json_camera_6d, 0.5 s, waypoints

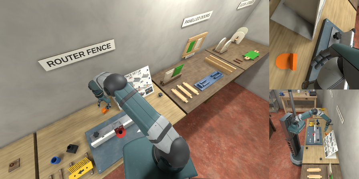R -269 145 890, -42 76 50, 89 24 38, 44, tips 15 17 124, 21 76 125, 4 76 125. Base. Camera 925, 0 -62 -78
{"arm": {"position": [-0.269, 0.145, 0.890], "rotation": [-0.164, -0.605, 0.779, 0.894, 0.242, 0.376], "gripper": 0.044, "thumb": [0.015, 0.017, 0.124], "index": [0.021, 0.076, 0.125], "middle": [0.004, 0.076, 0.125]}, "base": [0.000, 0.000, 0.000]}

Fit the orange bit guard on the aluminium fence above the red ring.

{"arm": {"position": [-0.268, 0.159, 0.944], "rotation": [0.325, -0.602, 0.730, 0.902, 0.429, -0.048], "gripper": 0.043, "thumb": [0.015, 0.018, 0.124], "index": [0.021, 0.075, 0.125], "middle": [0.004, 0.076, 0.125]}, "base": [0.000, 0.000, 0.001]}
